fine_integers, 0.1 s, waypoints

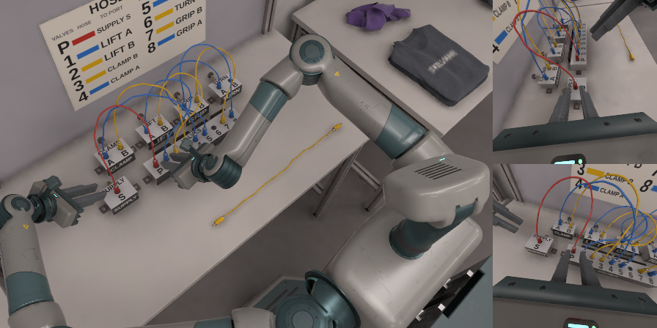R 630 144 991, 72 10 -68, 16 -99 2, 24. L 686 346 966, 13 -72 -69, -98 -17 -1, 24. Base. Camera 91 460 2038, 33 -39 -86, -66 -74 9
62988,14356,99103,-28311,-2435,-12311,2368,68642,34631,96602,19103,-16078,8314,2368,0,0,0

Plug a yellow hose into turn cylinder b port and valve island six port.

59329,10748,106077,-29514,-5246,-10420,2368,67875,37292,103111,20061,-17278,6880,2368,84,-54,-7
